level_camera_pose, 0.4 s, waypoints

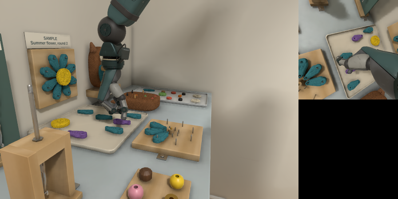R -66 202 532, 60 80 11, -78 61 -15, 0, tips 57 53 112, 21 42 63, 5 40 110. Base. Camera 259, 1 29 96, 100 -3 0
R484551383560580511422561485000t500500500i500500500m500500500 B500500500

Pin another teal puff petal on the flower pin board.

R467551400559580492421560511000t501500501i500499501
